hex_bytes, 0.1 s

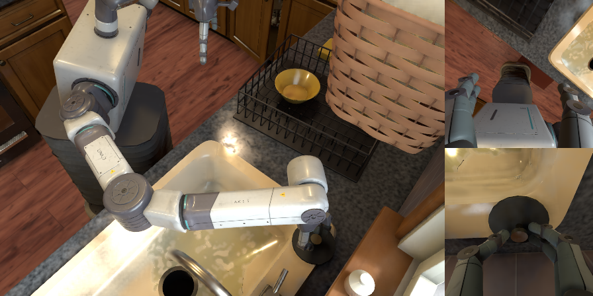R 233 850 314, 25 94 -21, 65 0 76, 31, tips 0 -24 145, 12 24 146, -12 24 147. L -44 620 800, 0 100 0, -12 0 -99, 126, tips 0 75 145, 12 -74 147, -12 -74 147. Camera 1050, 0 82 57, 100 0 0

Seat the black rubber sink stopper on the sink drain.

800800800800800800D2B8008138008007EE8008007EE800800800800800800800000800800800800800800800800800
